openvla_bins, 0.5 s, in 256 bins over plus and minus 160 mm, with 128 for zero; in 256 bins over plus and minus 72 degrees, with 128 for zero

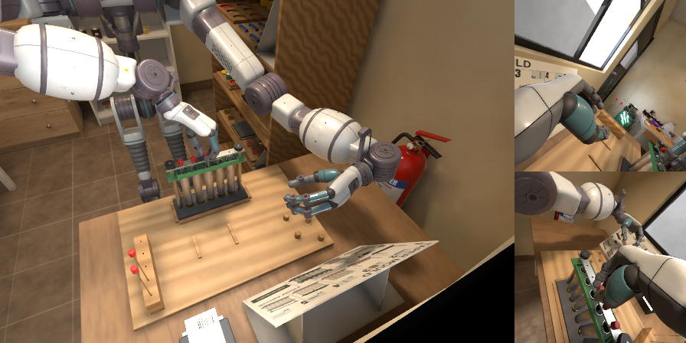R -158 -58 843, 0 71 71, 93 26 -25, 5, tips 21 44 153, 33 67 155, 8 72 155. L 93 52 705, -94 11 33, 20 -59 78, 42, tips 22 -27 153, 30 -89 155, 6 -89 154. Base. Camera 807, 4 -71 -71

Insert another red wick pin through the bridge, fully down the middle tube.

128 126 126 128 128 128 56 128 124 128 128 140 128 128 132 128 128 128 128 128 128 128 91 128 128 128 128 128 128 128 128 128 128 128 128
